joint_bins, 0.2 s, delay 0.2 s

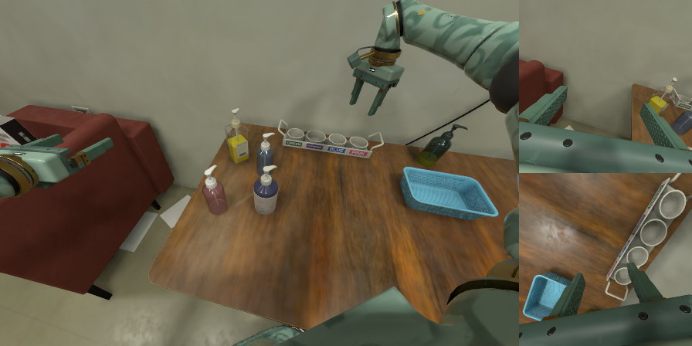R joints 116 54 -106 54 -119 115 44, 570 -513 261, -1 -1 -100, 99 12 -1, 64. L joints 98 67 -98 117 19 -30 -95, 619 234 287, 88 -40 -27, -42 -91 -2, 110. Torso joints 272. Base. Head -20 48. Camera 168 -28 555, 63 -23 -74, -34 -94 0

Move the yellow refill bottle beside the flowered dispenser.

128 128 128 128 128 128 128 148 128 128 128 128 128 129 128 255 128 131 137 150 128 128
